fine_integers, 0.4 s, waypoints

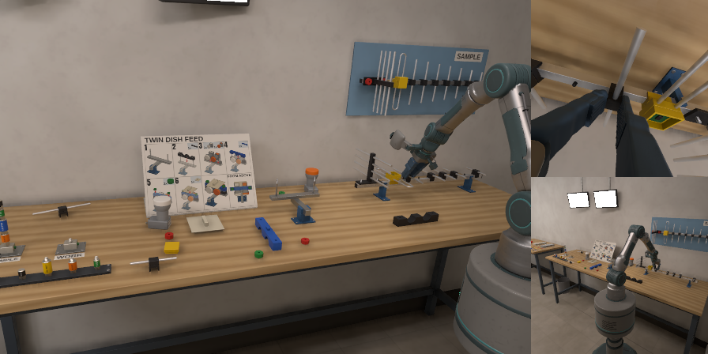R 602 -309 100, 48 -17 -86, 37 93 3, 20. Base. Camera -206 1275 631, 69 -64 -33, -66 -75 5
60241,-30907,10047,5059,25622,-1005,2023,0,0,0

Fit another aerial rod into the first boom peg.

60175,-30837,9424,5053,25620,-1011,1066,-12,-12,-1
